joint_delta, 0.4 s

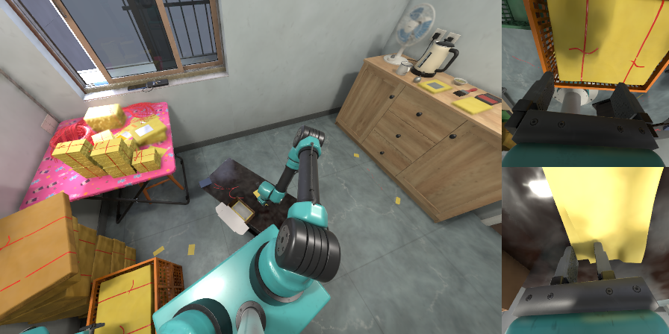R joints 49 76 117 -153 33 102, 363 -394 434, 0 -4 -100, 6 -100 4, 30. L joints 56 49 121 58 -13 -46, 227 528 607, 0 0 -100, 93 -36 0, 94. Camera 30 -42 1492, 48 -34 -81, -58 -82 0

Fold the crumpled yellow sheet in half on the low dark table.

R510483497497448488513
